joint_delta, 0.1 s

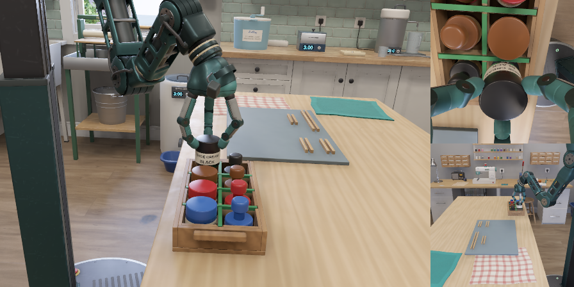R joints 71 22 111 16 -96 160, 250 -409 988, -1 -1 -100, -71 71 0, 43, tips 0 -29 152, 27 16 152, -26 15 152. Torso joints 734. Base. Camera 35 -1094 1251, 30 89 -35, 95 -30 4

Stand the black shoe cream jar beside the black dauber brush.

R498497505499499501485t500511496i484491494m516491493
